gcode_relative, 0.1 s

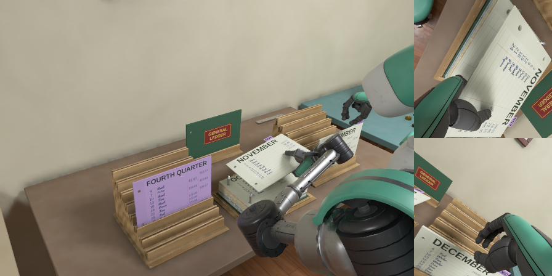R 361 -467 226, 36 -7 -93, 91 -19 36, 12, tips 15 34 124, 24 60 126, 6 60 125, -10 40 66, -22 39 59. L 445 -235 144, 89 -45 -11, 5 -13 99, 0, tips 17 -41 124, 21 -55 127, 5 -51 124, -12 -47 121, -27 -50 109. Base. Camera -27 659 738, 60 -64 -48, -72 -69 2

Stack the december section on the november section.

G4 P0
